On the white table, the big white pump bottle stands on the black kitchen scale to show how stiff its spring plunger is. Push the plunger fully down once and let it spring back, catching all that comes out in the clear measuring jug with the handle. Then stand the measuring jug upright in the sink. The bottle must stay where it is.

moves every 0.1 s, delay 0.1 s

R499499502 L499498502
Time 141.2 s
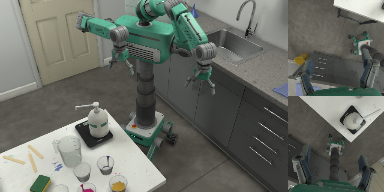C539 R469708560500600500411500546116e416666625 L568708518500600500411500546116e540633597

B500498502
B500493507
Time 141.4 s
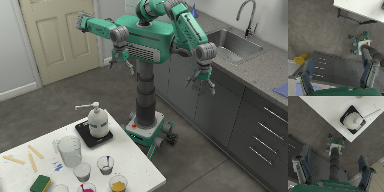C539 R469708560500600500411500546116e416666625 L568708518500600500411500546116e540633597

R499498502 B501486514
L498497503 B501479522
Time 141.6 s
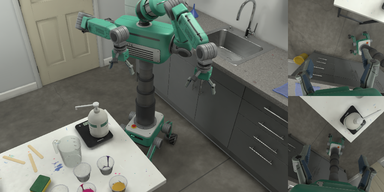C539 R470708560500600501411500545116e415666625 L570708519500600500411500545116e539633597

B501471530
B502464537
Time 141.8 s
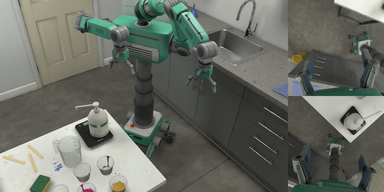C539 R470708560500600501409500542116e413666624 L571708523500600500409500542116e538633600

B503458543
B503453549
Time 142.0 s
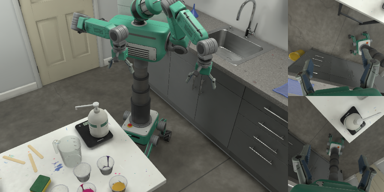C539 R469708562500600500407500536116e408666623 L572708531500600500407500537116e534633606

B503448555
B504443560
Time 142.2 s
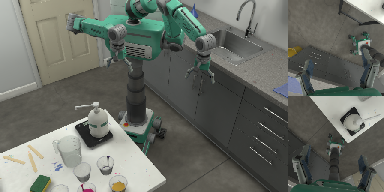C539 R467708564500600500404500530116e403666620 L572708541500600500404500530116e530633612

B506438564
B506434568
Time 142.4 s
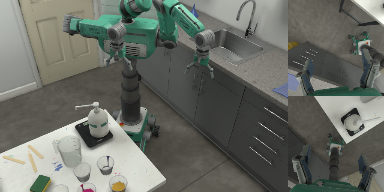C539 R466708566500600500402500521116e397666617 L573708552500600500402500521116e525633619

B506431572
B506429575
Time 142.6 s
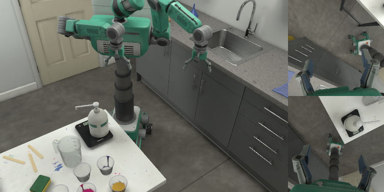C539 R464708568500600500401500511116e391666611 L571708565500600500401500511116e517633626

B507427577
B508425579
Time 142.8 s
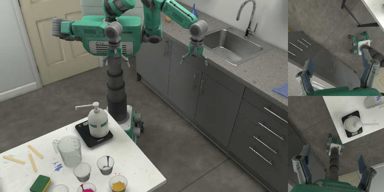C539 R461708570500600500400500500116e385666605 L569708579500600500400500500116e509633634

B508424579
B507424578
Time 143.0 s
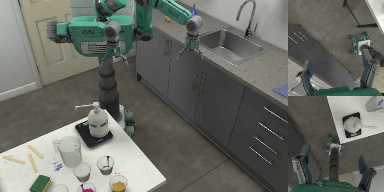C539 R459708572500600500401500488116e379666598 L565708593500600500401500488116e499633640

B507426577
B507427576
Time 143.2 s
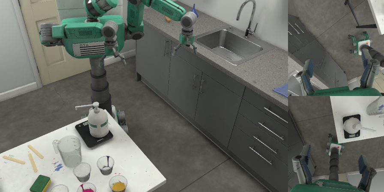C539 R456708573500600500403500477116e374666590 L558708606500600500403500477116e488633646

B507430574
B506432571
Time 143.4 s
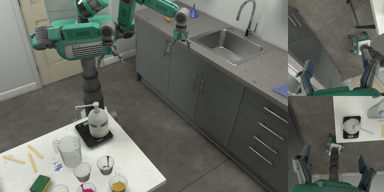C539 R453708575500600500406500466116e370666582 L551708618500600500406500467116e477633650

B506436567
B505440563
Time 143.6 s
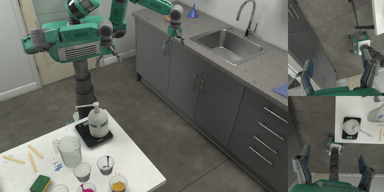C539 R451708575500600500410500457116e367666574 L544708629500600500410500457116e467633653

B504444559
B503449553
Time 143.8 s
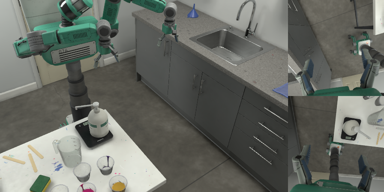C539 R448708576500600500414500449116e365666567 L536708638500600500414500449116e457633655

B503455546
B503462540
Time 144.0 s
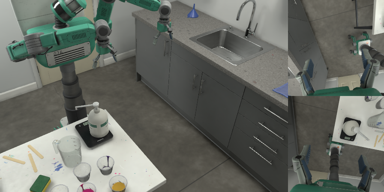C539 R446708576500600500418500443116e364667561 L529708644500600500418500443116e449633656

R500499501 B502468534
B501475527
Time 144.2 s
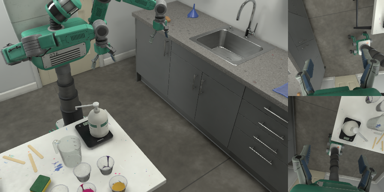C539 R444708576500600500421500438116e364666556 L523708648500600500421500438116e443633656

B501481519
B501489512
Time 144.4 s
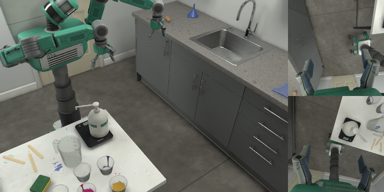C539 R444708576500600500424500435116e364666553 L520708651500600500424500435116e438633655

hold
hold
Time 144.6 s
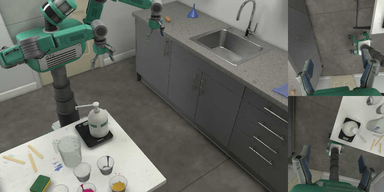C539 R443708575500600500425500434116e364666551 L518707652500600500425500434116e436633655

hold
hold
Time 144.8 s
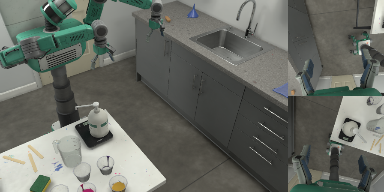C539 R444708576500600500425500434116e364666551 L519708653500600500425500434116e436633655

hold
hold
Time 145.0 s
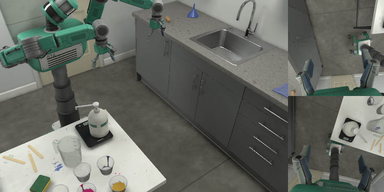C539 R444708577500600500425500434116e364666551 L520708653500600500425500434116e436633655

hold
hold
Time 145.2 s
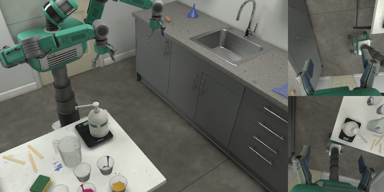C539 R444708576500600500425500434116e364666551 L519708653500600500425500434116e436633655

hold
hold
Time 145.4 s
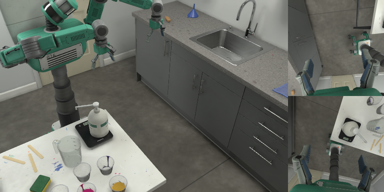C539 R444708576500600500425500434116e363666550 L519708653500600500425500434116e436633655

R498499500500500500460 L498499500500500500460
R494502495500499500460 L494500495500500500460
R489506489500498500460 L488501488500500500460
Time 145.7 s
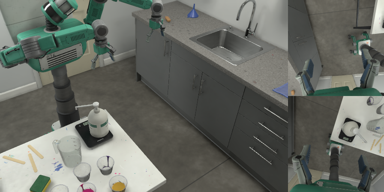C539 R444708576500600500425500434116e363666550 L519708653500600500425500434116e436633655

R482511480500496500500 L480503478499500500460
R476515472500494500500 L473505469499500501460
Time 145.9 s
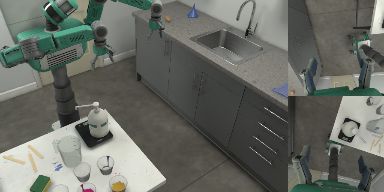C539 R442709574500600500425500433116e361667548 L517709651500600500425500434089e434633654

R470519466500493500460 L467506462499500501460e480506481
R468521462500493500477 L464508458499500501460e478506480
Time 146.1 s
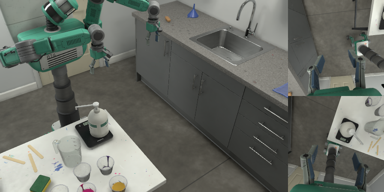C539 R438713569500600500428500430079e357668542 L513710645499600499425499434057e430633652

R467522461500492500500 L463509457499500502467e481501492
R467523461500492500500 L464509457e488495505
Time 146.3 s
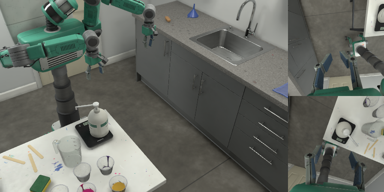C539 R432717561500600500432500427076e350670535 L505712636498600499425498434018e424635647

R468523463500492500500 L464509459498500502500e493492512
R469522463500492500500 L465509459e498493512
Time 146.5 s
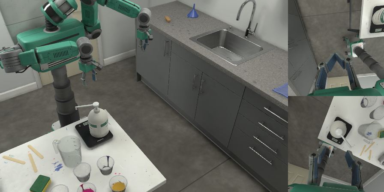C539 R425723552500600500437500423056e343674528 L498714627497600499425497434000e420634648

R469522462500492501500 L465509459498500502500e501494510
R468523461500493501500 L464509457e505496508
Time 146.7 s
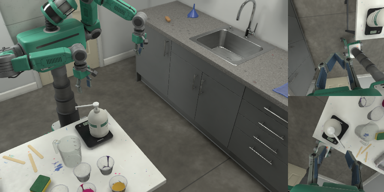C539 R418728545500600500441500419056e336677523 L490717618496600498425496434000e419632651

R468523462500492500500 L464509457498500501500e508498506
R468524462500492500500 L464509458498500501500e511500503
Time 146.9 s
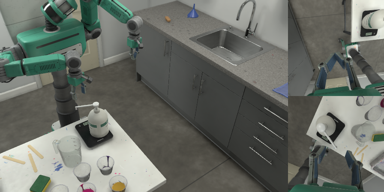C539 R412733536500600500446500416056e329680518 L483719609495600497425495434000e419631652

R469525463500492500500 L465509459498500502500e513503498
R470525464500492500500 L465509458498500502500e512506492
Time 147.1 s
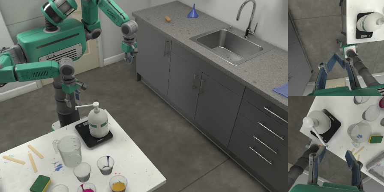C539 R405738528500600500451500413056e321684515 L476721600495600496425494434000e420630654

R471527464500492500500 L465510458498500502500e513508490
R471529465499493500500 L465509459498500502500e512510487
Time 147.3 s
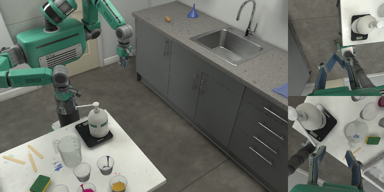C539 R399744520500600501456501410056e314688512 L468723591494600495425492434000e422631652

R473532468499493500500 L466510459e512512483
R475534470499493501500 L466511459498500501500e511515479
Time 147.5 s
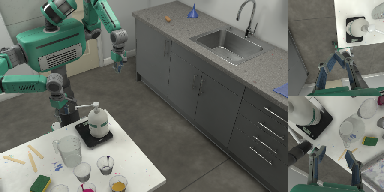C539 R393750512500600501461501408056e308692511 L461726582493600494425491435000e424633650

R480534476500495501500 L466513459498500501500e513517478
R486533483500497500500 L466514460498500502500e511520475
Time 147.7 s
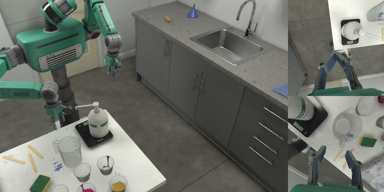C539 R387758506500600500466500406056e303696510 L453728573492599494425490435000e425635646

R492524492 L468516461e509523472
R496516497 L469518463e507526470
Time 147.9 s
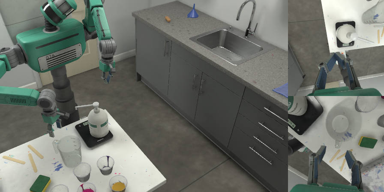C539 R384765502500600501468501405056e300699509 L446731564491599493425489435000e427639641

R500506501499500500500 L472521468e508527472
L477522474e510527476
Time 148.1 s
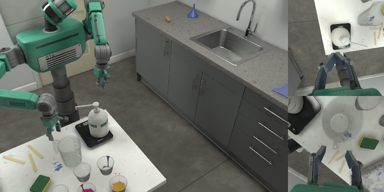C539 R383769500500600501468501405056e300701509 L439735556491599493425488435000e428644636

R501498502 L487519485e512522483
R500498502 L494514494e512516490
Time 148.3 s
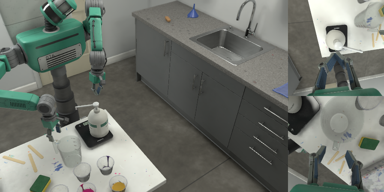C539 R383770500500600500469500405056e300701509 L434740549491599493425488435000e430649631

L499506500e509509495
L500501502e504506496
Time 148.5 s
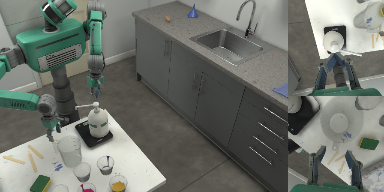C539 R383770500500600500469500405056e300701509 L433744547490599492425488435000e432652629

Le501504497
hold
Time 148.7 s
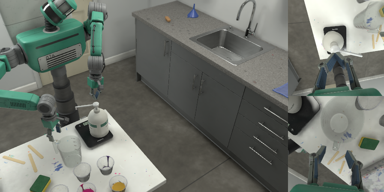C539 R383770501500600500468500405056e300701509 L433744547490599492425488435000e433652629

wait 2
R500497502 L500498502
R500496503 L500497503
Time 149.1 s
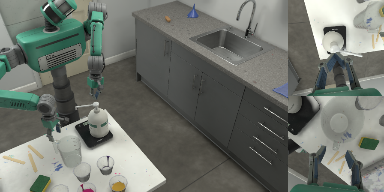C539 R383770500500600500468500405056e300702509 L433744547490599492425488435000e433652629

hold
hold
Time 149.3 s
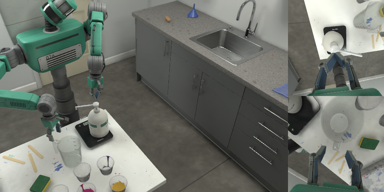C539 R383769501500600500468500405056e300701509 L433744548490599492425488435000e433652629

L500499502
hold
R500502501
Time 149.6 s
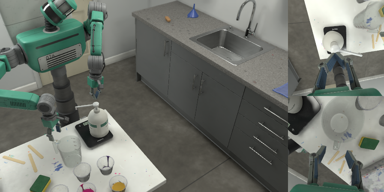C539 R383769501500600500468500405056e300701509 L433744548490599492425487435000e433652629

R500509501
R500516501
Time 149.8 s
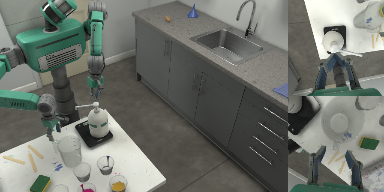C539 R383770501500600500468500405056e300701509 L433744548490599492425487435000e433652629

R501521501
R501521501500501500500
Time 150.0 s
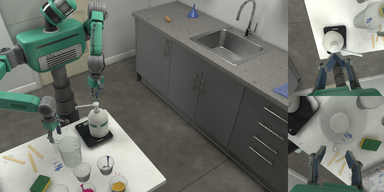C539 R383774501500600500468500405056e300703509 L433744548490599492425487435000e433652629

R500516501
R500509501
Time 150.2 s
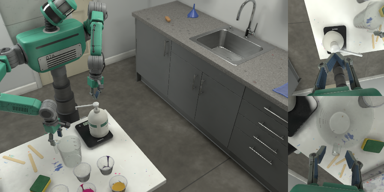C539 R384779500500600500468500405056e301705508 L433744548490599492425488435000e433652629

hold
hold
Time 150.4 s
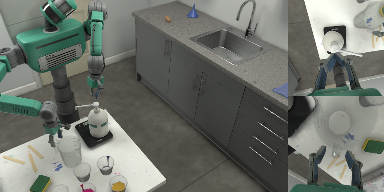C539 R383781500500600500468500405056e301706508 L433744548490599492425488435000e433652629

R500498502500500500460
R500498502500500500460
R500498502500500500460
hold
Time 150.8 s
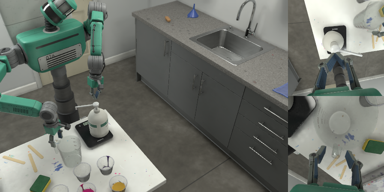C539 R383781501500600501468500405056e302706508 L433744548490599492425488435000e433652629

R500498501
R500498501499500500460
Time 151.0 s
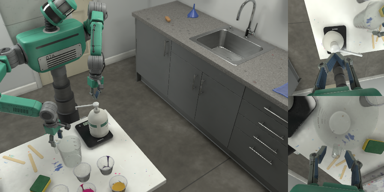C539 R384781501500600501468500405045e302706508 L433744548490599492425488435000e433652629

R500498501499500500477
hold
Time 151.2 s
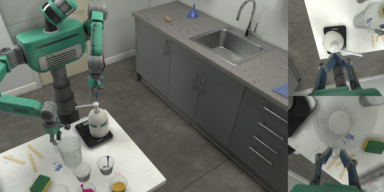C539 R383781500500600500468500405023e302706508 L433744548490599492425488435000e433652629

hold
hold
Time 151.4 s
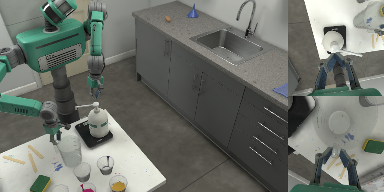C539 R383781500499600500468500405023e302706508 L433744548490599492425488435000e433652629

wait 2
R500493502
R500487502
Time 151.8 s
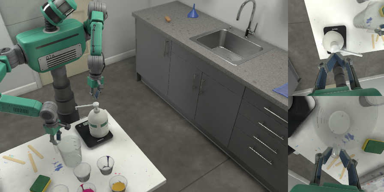C539 R383781500499600500468500405023e302706508 L433744548490599492425488435000e433652629

R500478503500499499500
R500474506500498500500
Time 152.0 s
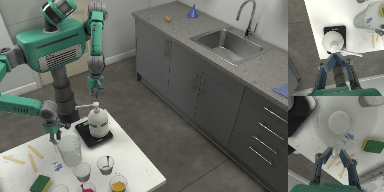C539 R384779500500600500468500405023e301705508 L433744548490599492425488435000e433652629

R499476512500497500500
R499483520500495500500
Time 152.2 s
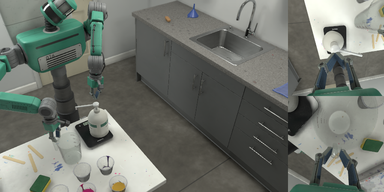C539 R383774501500600500469500405023e301703509 L433744548490599492425488435000e433652629

R498490530500493499500
R497495539500491499500
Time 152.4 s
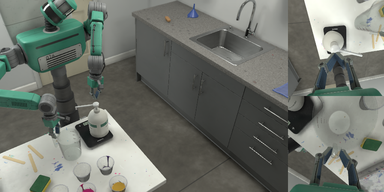C539 R383771505499600500472500404023e300701509 L433744548490599492425487435000e433652629

R497498545500490500500
R497498547500489500500
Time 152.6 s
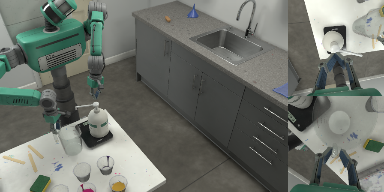C539 R383770512500600500478500402023e299700509 L433744548490599492425488435000e433652629

R497498546500489500500e507502500
R497498544500490500500
